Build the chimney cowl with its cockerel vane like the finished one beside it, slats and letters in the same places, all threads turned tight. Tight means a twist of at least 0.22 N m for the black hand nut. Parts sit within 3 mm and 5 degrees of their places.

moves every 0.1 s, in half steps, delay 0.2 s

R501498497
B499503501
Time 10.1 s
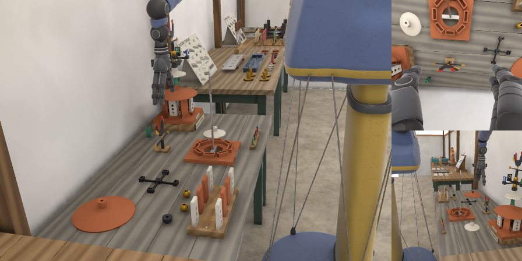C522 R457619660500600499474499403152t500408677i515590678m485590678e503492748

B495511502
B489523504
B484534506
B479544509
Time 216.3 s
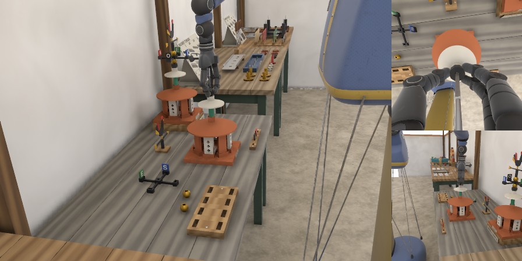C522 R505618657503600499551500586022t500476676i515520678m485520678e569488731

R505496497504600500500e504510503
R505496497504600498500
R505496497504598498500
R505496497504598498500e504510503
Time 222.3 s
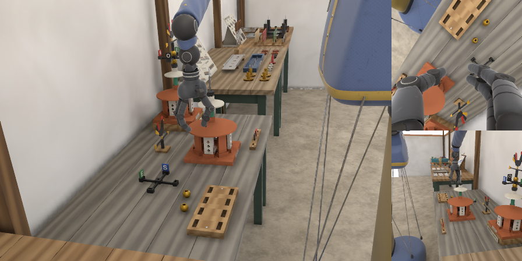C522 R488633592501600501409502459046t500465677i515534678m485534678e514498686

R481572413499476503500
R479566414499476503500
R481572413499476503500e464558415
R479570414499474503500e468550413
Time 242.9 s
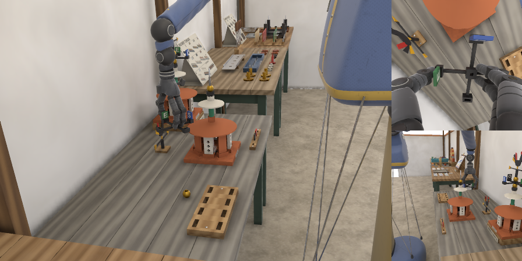C522 R464634625498600500559501419088t500442677i515553678m485553678e525502700

R553414549501530497500
R552412547501530497500
R553414549501528497500
R553414549501528497500
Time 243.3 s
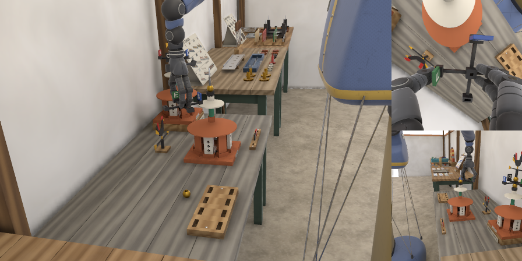C522 R475616636499600499541500409088t500442677i515553678m485553678e539493712

R553416549501530497500e573466543
R556418550499530498500e579468542
R557418551499532498500e583474542
R561422551501532497500e586482543
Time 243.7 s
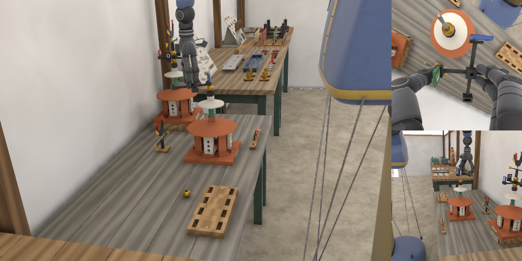C522 R486599647499600499520500402088t500442677i515553678m485553678e554485722

R564430552501534497500e587488540
R567444553500536496500e588492537
R563468546500536496500e582484531
R553494535501532497500e565480520
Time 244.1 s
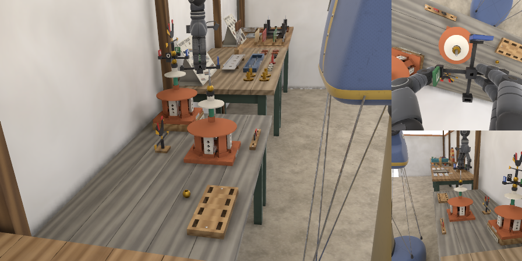C522 R498584659498600499497499400088t500442677i515553678m485553678e573481731

R536510522501524497500e542482512
R521514509499514498500e523494506
R507510501500506500500e511500503
R504502498
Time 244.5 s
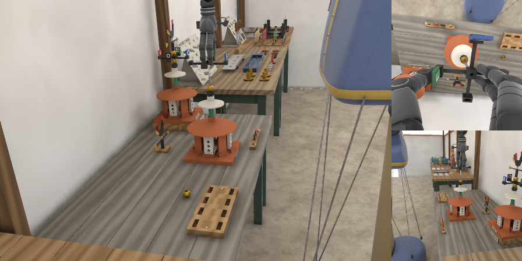C522 R508584666499600499476499403088t500442677i515553678m485553678e586477736

R504496498502500499500
hold
R503496496
R501502497
